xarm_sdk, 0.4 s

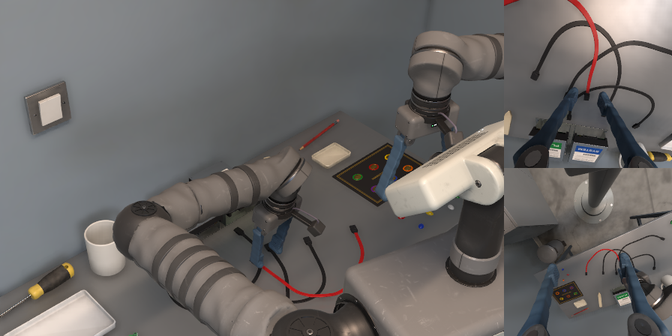R 313 -132 344, 0 0 -100, 0 100 0, 124. L 526 52 54, 17 6 -98, -33 94 0, 42. Camera -537 614 1249, 70 -35 -63, -44 -90 1
right.set_servo_cartesian([313.3, -132.4, 343.5, 179.9, 0.1, 180.0])
right.set_gripper_position(850)
left.set_servo_cartesian([526.3, 51.9, 54.2, 179.9, 10.4, -160.7])
left.set_gripper_position(287)

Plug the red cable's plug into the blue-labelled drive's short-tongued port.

left.set_servo_cartesian([533.7, 54.9, 47.1, 179.9, 10.5, -160.3])
left.set_gripper_position(163)
